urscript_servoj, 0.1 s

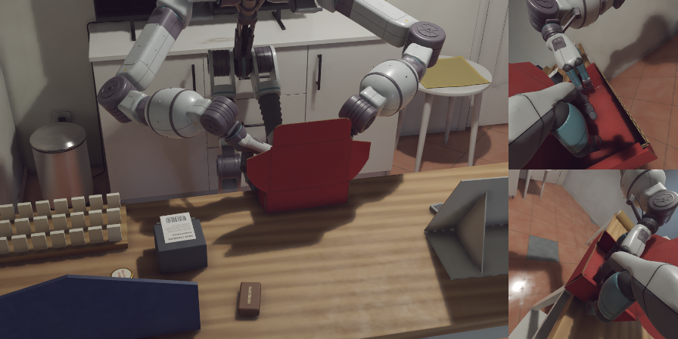R joints 79 37 -47 95 78 -73 -54, 759 -101 814, 21 -2 -98, -2 100 -2, 22, tips 21 39 152, 30 82 154, 6 81 154. L joints 103 38 -85 88 100 -52 -47, 775 49 804, 9 -1 -100, -7 100 -2, 37, tips 20 -30 153, 30 -86 154, 5 -88 154. Torso joints 391. Base. Camera 2344 -413 1902, -83 15 -54, 18 98 0
servoj([1.3703, 0.6419, -0.8278, 1.6615, 1.3639, -1.2765, -0.9427]) # right
rq_move(209) # right
set_thumb([0.021, 0.039, 0.152]) # right
set_index([0.030, 0.082, 0.154]) # right
set_middle([0.006, 0.081, 0.154]) # right
servoj([1.8038, 0.6688, -1.4799, 1.5364, 1.7411, -0.9063, -0.8165]) # left
rq_move(176) # left
set_thumb([0.020, -0.030, 0.153]) # left
set_index([0.030, -0.086, 0.154]) # left
set_middle([0.005, -0.088, 0.154]) # left
set_torso([0.391])
set_base([0.000, 0.000, 0.0000])

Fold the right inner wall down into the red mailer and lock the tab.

servoj([1.3616, 0.6436, -0.8217, 1.6464, 1.3818, -1.2717, -0.9728]) # right
rq_move(242) # right
set_thumb([0.023, 0.049, 0.150]) # right
set_index([0.030, 0.073, 0.152]) # right
set_middle([0.006, 0.077, 0.153]) # right
servoj([1.7845, 0.6662, -1.4766, 1.5218, 1.7523, -0.8943, -0.8425]) # left
rq_move(170) # left
set_thumb([0.021, -0.028, 0.153]) # left
set_index([0.030, -0.088, 0.155]) # left
set_middle([0.006, -0.088, 0.154]) # left
